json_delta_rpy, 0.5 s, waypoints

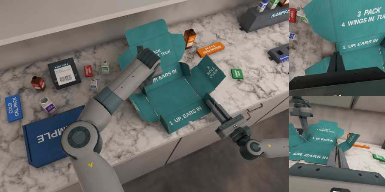R 606 -223 46, 98 20 -4, 20 -98 0, 11. L 765 59 66, 24 -4 -97, 12 -99 7, 2. Base. Camera 268 257 872, 47 -20 -86, -31 -95 5

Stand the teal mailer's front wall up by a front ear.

{"right": {"position": {"x": 17.5, "y": 4.9, "z": 13.9}, "rotation": {"roll": -3.9, "pitch": 19.3, "yaw": -0.9}, "grip": 0.00}, "left": {"position": {"x": -6.6, "y": -1.0, "z": 0.1}, "rotation": {"roll": 2.2, "pitch": -6.4, "yaw": 0.8}, "grip": 0.00}, "base": {"forward": 0.0, "left": -0.4, "turn_left": 0.0}}
